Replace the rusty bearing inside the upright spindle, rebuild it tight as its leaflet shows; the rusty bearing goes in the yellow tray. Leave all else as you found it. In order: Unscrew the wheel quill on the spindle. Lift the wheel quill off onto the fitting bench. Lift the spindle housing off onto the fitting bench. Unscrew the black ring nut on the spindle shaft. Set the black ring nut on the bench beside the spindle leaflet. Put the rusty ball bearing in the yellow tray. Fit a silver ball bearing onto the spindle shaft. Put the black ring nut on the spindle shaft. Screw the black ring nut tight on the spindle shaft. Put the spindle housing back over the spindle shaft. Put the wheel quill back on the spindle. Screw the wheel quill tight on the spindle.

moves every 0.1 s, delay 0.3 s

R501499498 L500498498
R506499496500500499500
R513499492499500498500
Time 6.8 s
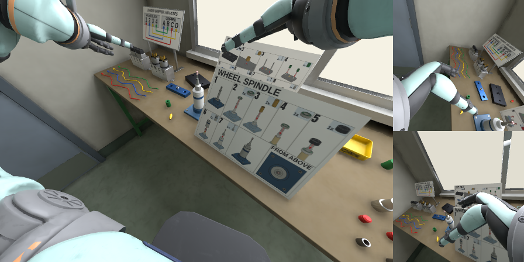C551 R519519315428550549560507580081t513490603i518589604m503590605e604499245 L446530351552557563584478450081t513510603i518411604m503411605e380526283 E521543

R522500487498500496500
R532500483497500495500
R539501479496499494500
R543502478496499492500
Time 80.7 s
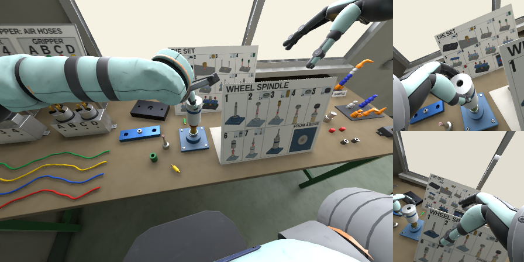C552 R556526323453588500501500600081t513490603i518589604m503590605e626523258 L501566333540591514533500406044t512488605i520432605m505432605e419528286 E485544

L485484507
L475498513
L468513517t504469491
L464524518
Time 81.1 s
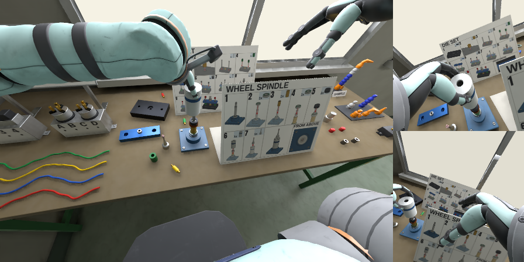C552 R555526323453588500501500600081t513490603i518589604m503590605e626523258 L498557335540591514533500406044t512488605i520432605m505432605e417524284 E485544

L466532517
L470536515
L475540513
L479542510
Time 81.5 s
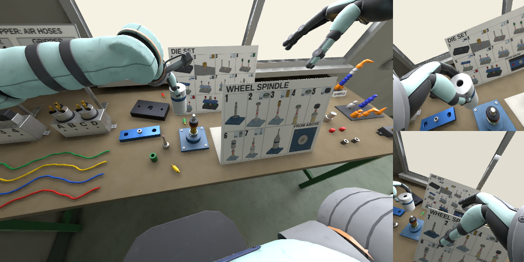C552 R556526323453588500501500600081t513490603i518589604m503590605e627523258 L485568343540591514533500405044t512488605i520432605m505432605e407534282 E485544

L485540506e493526496
L490536503501500500500e497523497
L495526501e500518499
L497516499e501512500
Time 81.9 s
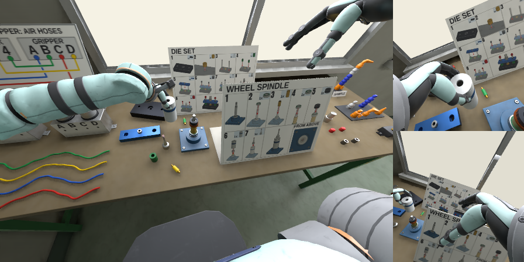C552 R556526323453588500501500600081t513490603i518589604m503590605e627523257 L476588349540591514533500405044t512488605i520432605m505432605e402547280 E485544

L498506498t505470491e501506500
Le501501500
hold
hold
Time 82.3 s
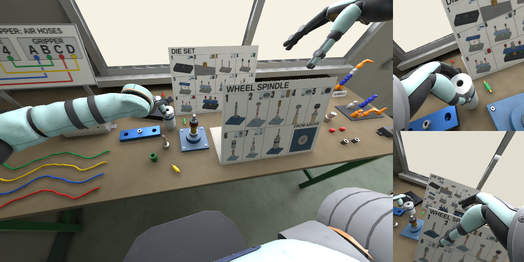C552 R556526323453588500501500600081t513490603i518589604m503590605e627523257 L474597350540591514533501405044t512488605i520432605m505432605e402553279 E485544

hold
hold
hold
L498500497
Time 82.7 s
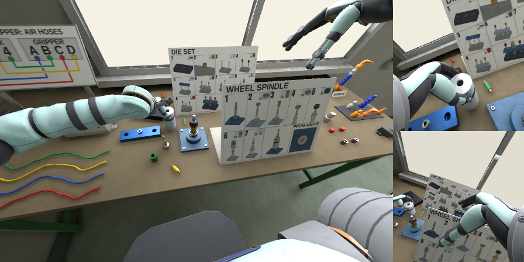C552 R556526323453588500501500600081t513490603i518589604m503590605e627523257 L474598350540591514533501405044t513488604i520432605m505432605e402553280 E485544

L497505497
L498505498
L499504498t502477495i499512498m500511497
L499501498t501492499i500504499m500504499
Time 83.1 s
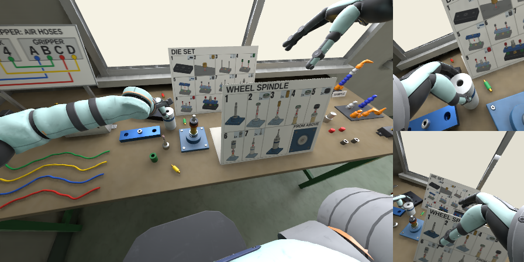C552 R556526323453588500501500600081t513490603i518589604m503590605e627523257 L474599350540591514533501405044t513488604i520432605m505432605e402555279 E485544

Lt500501500i500499500m500499500
Lt500501500i500499500m500499500
Lt500501500i500498500m500498500
Lt500502500i500498500m500498500
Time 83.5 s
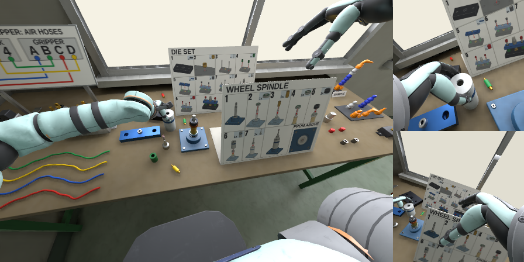C552 R556526323453588500501500600081t513490603i518589604m503590605e627523258 L474601350540591514533501405046t514490604i521431605m505431605e402556279 E485544

Lt500506500i499495500m500495500
Lt499511500i499489500m500490500
Lt499509500i499491500m500492500
Lt499505500i500496500m500497500
L500498499t500501500i500502500
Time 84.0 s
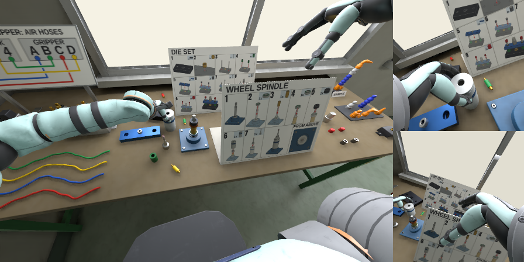C552 R556526324453588500501500600081t513490603i518589604m503590605e627523258 L474601350540591514533501405055t514494604i520427605m505427605e402556279 E485544

Lt500499500m500501500
hold
hold
hold
L499490499
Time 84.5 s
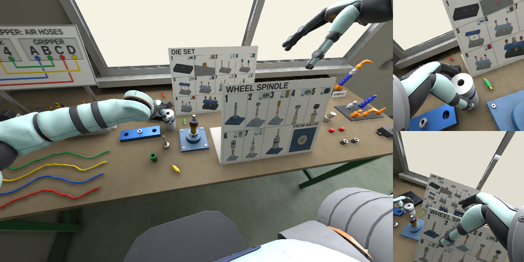C552 R556526324453588500501500600081t513490603i518589604m503590605e627523258 L474601350540591514533501405066t513500605i520422605m505422605e402556279 E485544

L499482498t500497500i500503500m500503500
L501478497500503500500t500492500i500508500m500508500
L503476497500507500500t500494500i500503500m500505500
L508478495500512500500t500491500i500504500m500504499
L514483492500516500500t500499500i500502500m500502500
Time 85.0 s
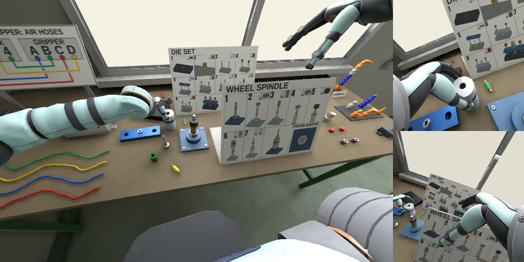C552 R556526324453588500501500600081t513490603i518589604m503590605e627523258 L474595349540591514531501405060t513497605i520425605m505424605e401552279 E485544

L517485490500518500500t500496500i500505500m500505500
L517486489500519500500t500496500i500505500
L518487489500519499500t500498500i500501500m500501500
L519488489500518499500t500487499i500506500m500506499
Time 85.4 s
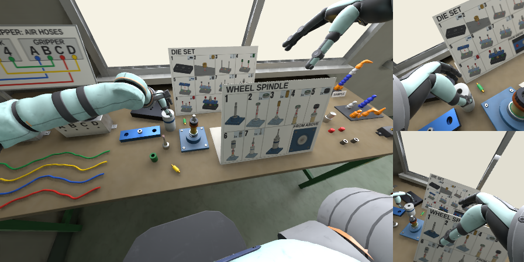C552 R556526324453588500501500600081t513490603i518589604m503590605e627523258 L480588346542591504509501400050t513492605i520429605m505429605e401549280 E485544

L519488488500518500500t500499500i500502500m500502500
L519489488499519500500t500492499i500505499m500505499
L519490488499519500500t500504500i500499500m500499500
L520491488500519499500i500499500
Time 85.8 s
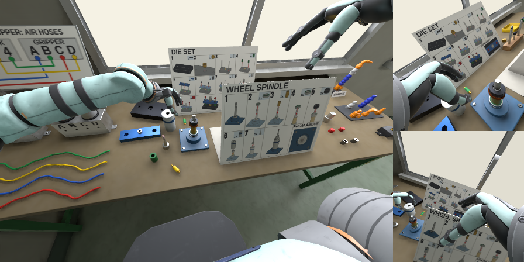C552 R556526324453588500501500600081t513490603i518589604m503590605e627523258 L488583341541591493481501402036t513483604i520434605m505435605e403547281 E485544

L520493488500518499500
L519495488500518500500
L515501490500515500500
L509509494500510499500
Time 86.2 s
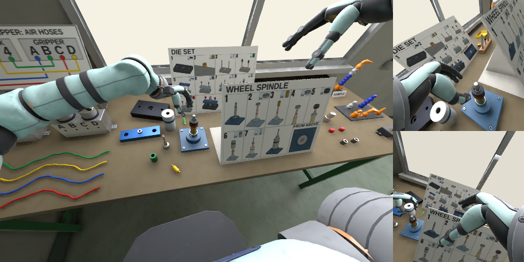C552 R556526324453588500501500600081t513490603i518589604m503590605e627523258 L497580336537591480454500411040t513486604i520434605m505434605e408548284 E485544

L503518497
L500522498500501500500
L499519498
L499514498
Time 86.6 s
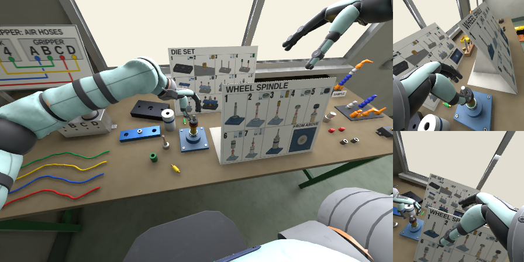C552 R556526324453588500501500600081t513490603i518589604m503590605e626523258 L502584334534590475440500420041t513487604i520434605m505434605e411553285 E485544

L500507498
hold
hold
hold
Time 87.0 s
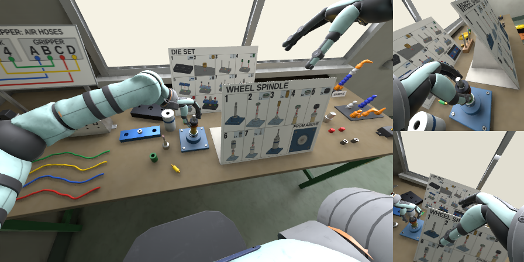C552 R556526324453588500501500600081t513490603i518589604m503590605e627523258 L502591333534591474440500420041t513487604i520434605m505434605e412557285 E485544

hold
L498498499
Lt500495500i500505500m500504500
L499499499
L499499499m500504500
Lt500496500i500505500m500504500
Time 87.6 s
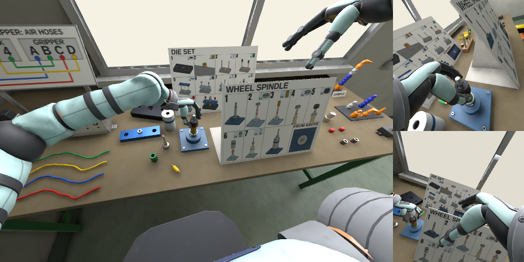C552 R556526324453588500501500600081t513490603i518589604m503590605e626523258 L502591333534591474440500420040t513487604i520435605m505434605e411557284 E485544

Lt500496500i500505500m500504500
Lm500504500
Lt500501500i500499500m500504500
Lt500491498i499505499m500503499
Lt502473491i498514496m500512496
Lt505459480i497522492m499518491
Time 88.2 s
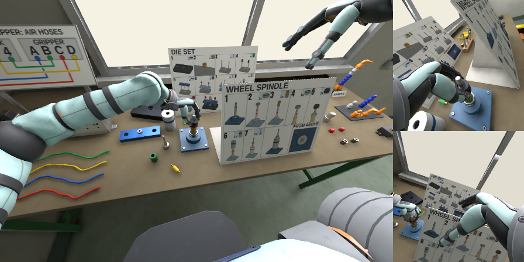C552 R556526324453588500501500600081t513490603i518589604m503590605e626523258 L502591333534591475440500420026t513480604i520442605m505441605e411557284 E485544

L499498498500496500500t504467486i498518494m499515494
L499499498500489500500t504467486i498518494m499516494
L498499499500483500500t505464482i498521492m500519492
L498499499500482500500t507460478i497523491m500521490
L498499499500482500500t509457475i496525490m500523489
L498499499500481500500t511458475
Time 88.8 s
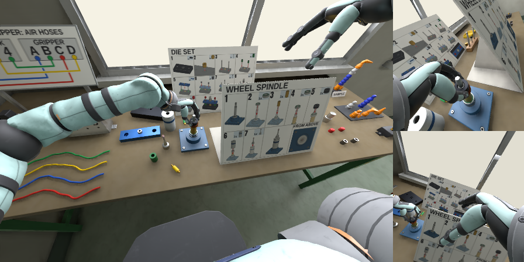C552 R556526324453588500501500600081t513490603i518589604m503590605e626523258 L501591333537591480452500412024t510478604i521443605m505441605e410555284 E485544

L498499499500481500500m498524488e502492502
L499499498500481500500t513458475i494525489m495524488
L499499498500481500500
L500500498500482500500
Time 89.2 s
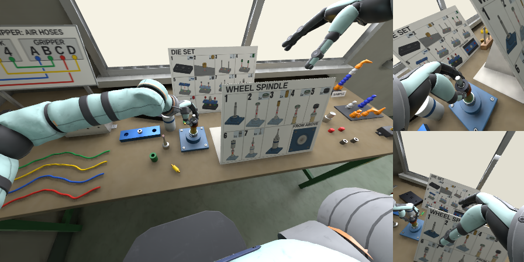C552 R555526324453588500501500600081t513490603i518589604m503590605e626523258 L501591333541591491478500402022t506476603i523443605m508441605e409551285 E485544

L501500498500482500500t516460476i493526488m505519491
L502500498500481500500
L502499498500485500500t518460476i492528487
hold
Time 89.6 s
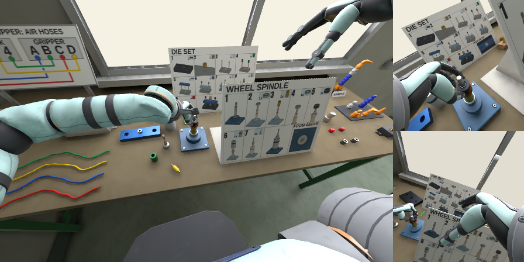C552 R556526324453588500501500600081t513490603i518589604m503590605e627523258 L501590333542591502506500400018t505475602i524443605m499445603e413549286 E485544

L505499499
hold
Lt519462476i494529486m503515492
hold
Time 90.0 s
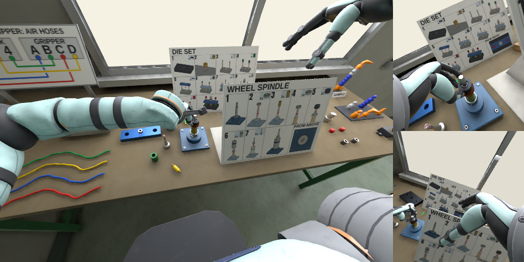C552 R556526324453588500501500600081t513490603i518589604m503590605e627523258 L501591333541591508519500402015t505473602i522443605m501448603e416548287 E485544

hold
Lt511463477i497524490
hold
L504499499500500500500
L503499496t510478486i498524489m499515493
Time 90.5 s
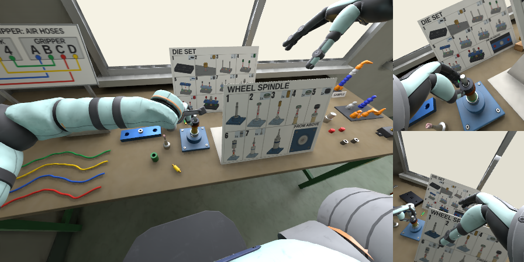C552 R556525324453588500501500600081t513490603i518589604m503590605e628523258 L500591333541591508520500402012t508472602i518445605m505451602e416548287 E485544

Lt508483490m498519491
Lt506489494
Lt504490494i496523490m500513494
Lt504489493i495524489
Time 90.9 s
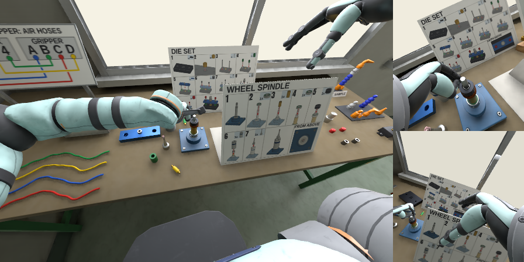C552 R556526323453588500501500600081t513490603i518589604m503590605e627523256 L499591334540591509521500402000t513447591i519451603m504452602e414548285 E485544

Lt503489492
L505498494m499508496
Lt501496497i496519491m500503499
Lt498517508i499502498m500489504
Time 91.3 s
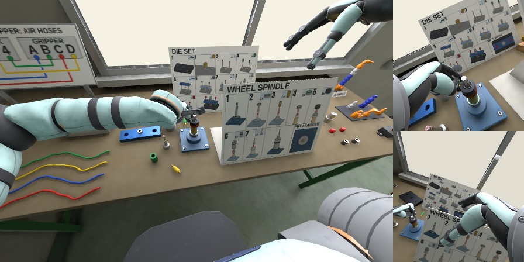C552 R556526323453588500501500600081t513490603i518589604m503590605e627523257 L499591334541591509521500402000t515445592i521451605m504462598e415548285 E485544

Lt497539512i501486500m501476506
Lt498543512i503482499m500471506
Lt497541511i502483499m500470506
Lt499546510i500491500m500486502
Lt502549507i499498500m500496500
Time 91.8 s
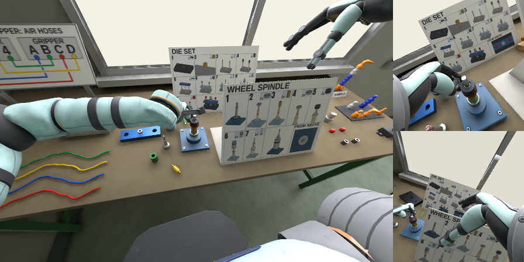C552 R556526323453588500501500600081t513490603i518589604m503590605e627523257 L499591334541591509521501402000t514451594i520444605m505452602e415548286 E485544

Lt505552505i499501501m500501500
Lt511536497m500502500
Lt502499499
Lt499484501i500501500
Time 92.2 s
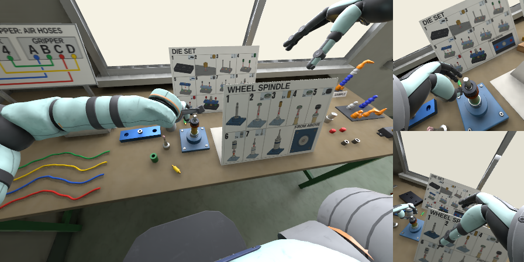C552 R556526323453588500501500600081t513490603i518589604m503590605e628524257 L500590333541591508520500402045t509489605i521432605m505432605e415548286 E485544

Lt498480502
Lt499487501i499501500m501500500
hold
Lt500497500
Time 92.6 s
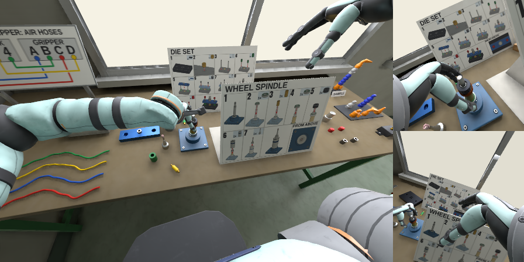C552 R555526324453588500501500600081t513490603i518589604m503590605e626523258 L500591333541591508520500402052t513497604i521433605m505433605e414548286 E485544

hold
L502499499500506500500
L505498500500514499500
L504498500500518499500
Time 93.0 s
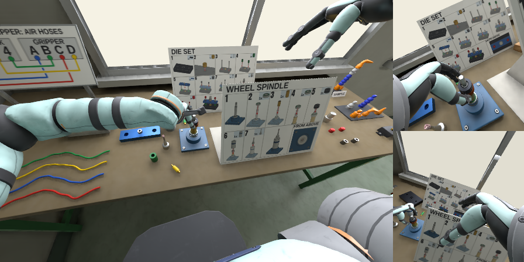C552 R556526324453588500501500600081t513490603i518589604m503590605e626523258 L500591333541591508520500402042t513488605i520433605m506433605e414548287 E485544

L501499499500518500500
L499498499500518500500
L499498499500518499500
L499498500500518499500
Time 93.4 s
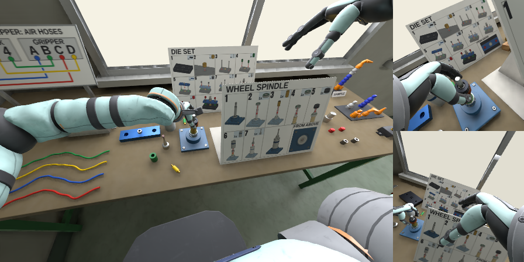C552 R555526324453588500501500600081t513490603i518589604m503590605e626523258 L502591333542591499499500400042t513487605i520433605m506433605e412550285 E485544

L499498500500518500500
L500499500501518500500
L500499500501518499500
L500498500500519500500
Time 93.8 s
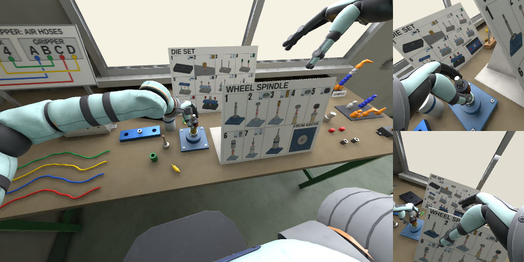C552 R556526324453588500501500600081t513490603i518589604m503590605e626523258 L502591333540591488472499404042t513487605i520433605m506433605e409551284 E485544

L499498499500518500500
L499498499500513500500
hold
hold
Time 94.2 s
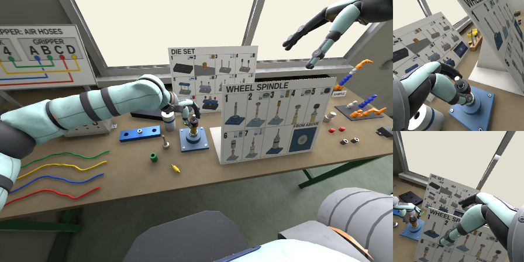C552 R556526324453588500501500600081t513490603i518589604m503590605e627523258 L502591333535591477446500416042t513487605i520433605m506433605e411554285 E485544

hold
hold
L500499498t500499500i500501500m500501500
Lt500495500i500505500m500505500
hold
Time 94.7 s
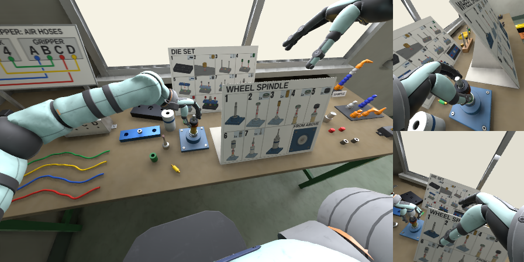C552 R556526323453588500501500600081t513490603i518589604m503590605e626523258 L502591333533591474440500420042t513487605i520433605m506433605e411554285 E485544

Lt500495500i500505500m500505500
Lt500495500i500505500m500505500
Li500505500m500505500
Lt500496500i500505500m499500500
L499498499500500499500t499500500i500505500m500499500
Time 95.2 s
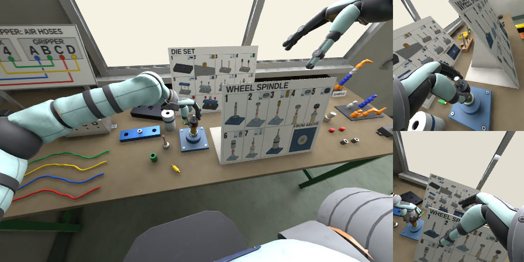C552 R556526324453588500501500600081t513490603i518589604m503590605e626523258 L502591333533591474440500420032t513483605i520439605m506438605e411554285 E485544

Lt501487497i500505499m500507498
Lt503469488i498514495m500516494
Lt504465485i498516494m499518493
L499499498500494500500t503469487i498514495m499515494
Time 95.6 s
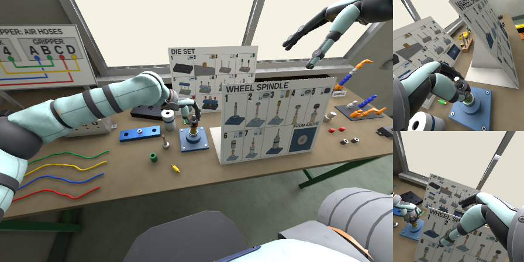C552 R556526323453588500501500600081t513490603i518589604m503590605e626523258 L502591333534590474440500420028t513481605i520442606m505439605e411555285 E485544

L499499498500487500500t504466484i498516494m499517493
L498499499500483500500t506462481i497518493m499519492
L498499499500481500500t508459477i497521492m499522490
L498499499500481500500t509457474i496522490m498524488
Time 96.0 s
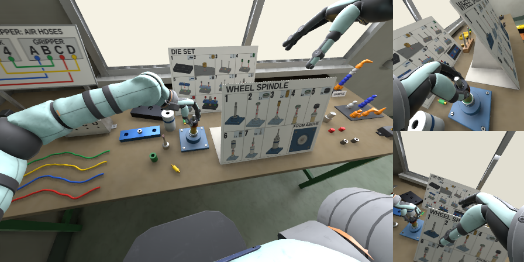C552 R556526324453588500501500600081t513490603i518589604m503590605e626523258 L502591333536590477445500417024t512478604i520444605m505441605e410553284 E485544

L498499499500481500500t511457474
L499499499500481500500t513458475
L497499500501481501500m493525488
L496499500501481500500t517458475i498523490e508494504
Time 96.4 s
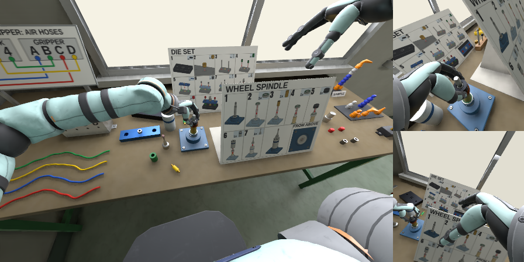C552 R555526324453588500501500600081t513490603i518589604m503590605e626523259 L502591333541590487469500405023t507477603i520444605m511440605e409550285 E485544

L496500500501481500500
L497500498500481500500m501522490
L497499497499481500500
L498499497499487500500m503519492
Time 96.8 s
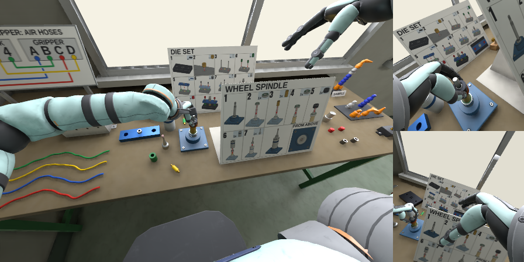C552 R555526324453588500501500600081t513490603i518589604m503590605e626523258 L502590333542591499496500400023t514478604i515443605m502442604e411547286 E485544

L499498497499494500500
Lt502456474m500520491
L499498498499500500500
hold
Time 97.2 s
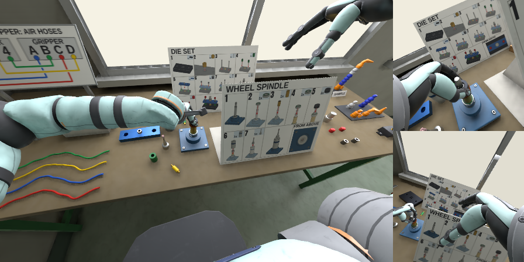C552 R555526323453588500501500600081t513490603i518589604m503590605e626523258 L502591333542590509519501402023t518478604i516444604m505443604e415546287 E485544

Lt501456474i501522491
hold
hold
Lt500460478i498519493m497520491
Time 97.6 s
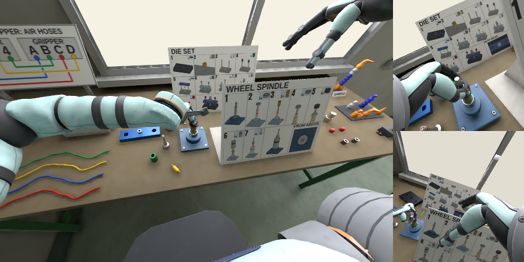C552 R555526323453588500501500600081t513490603i518589604m503590605e626523258 L502591333541591509519501402023t518478604i516444604m507443604e416546287 E485544

Lt499465483i498515495m496517493
Lt499467485i498513495m496516493
Lt500473490i498511497m498513495
Lt501489497i499504499m501506498
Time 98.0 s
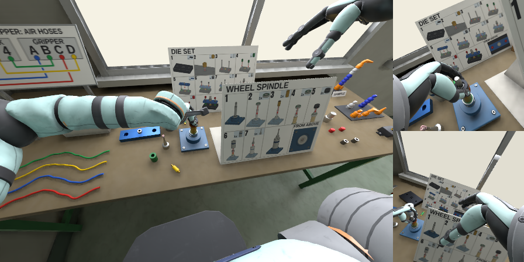C552 R556526323453588500501500600081t513490603i518589604m503590605e626523258 L502591333541591508519500402023t515478604i521444605m508442605e416546287 E485544

Lt502501500i500499500m503501500
Lt502501500i500499500m502499500
Lt501501500i500498500m501499500
Lt500501500i500498500m501498500
